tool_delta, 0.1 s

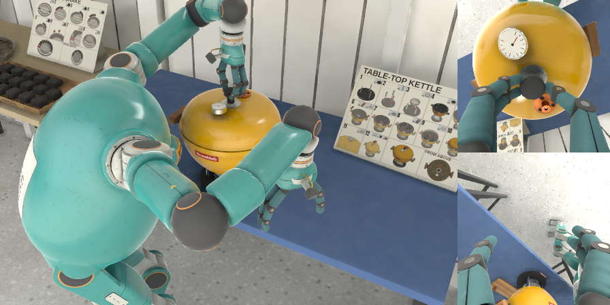R 135 734 817, -1 100 0, -93 -1 -36, 122, tips 0 -70 146, 12 69 146, -12 69 147. L 1 667 1276, -4 100 -2, -56 -1 83, 34, tips 0 25 146, 12 -26 147, -12 -26 146. Base. Camera 987, 0 57 82, 100 1 0

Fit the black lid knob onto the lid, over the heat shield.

R500500500500500500499t500499499i500500500m500499500 L500500500500499462504t500503500i500498500m500498500 B500500500
